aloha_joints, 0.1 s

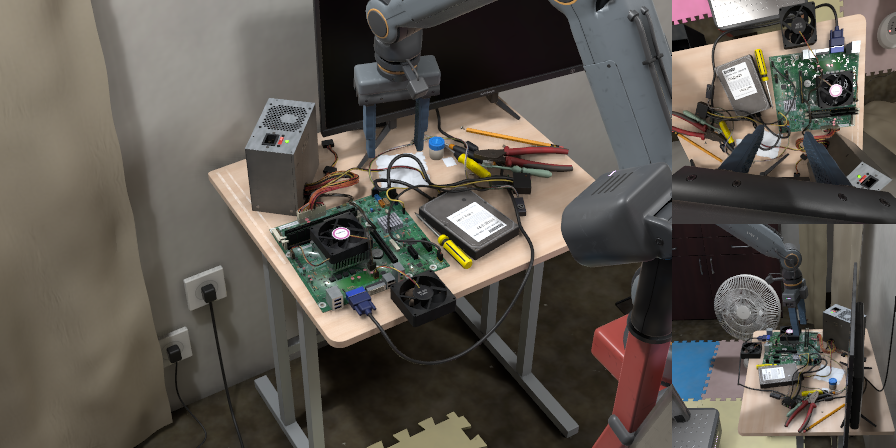R joints -8 28 101 -4 46 29, 707 66 165, 11 -3 -99, 31 95 0, 70. Torso joints 456. Camera -564 814 1312, 67 -33 -67, -48 -88 -4
[-0.139, 0.483, 1.757, -0.077, 0.796, 0.506, 0.55, 0.456]

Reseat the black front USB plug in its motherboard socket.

[-0.131, 0.490, 1.750, -0.069, 0.803, 0.496, 0.55, 0.456]
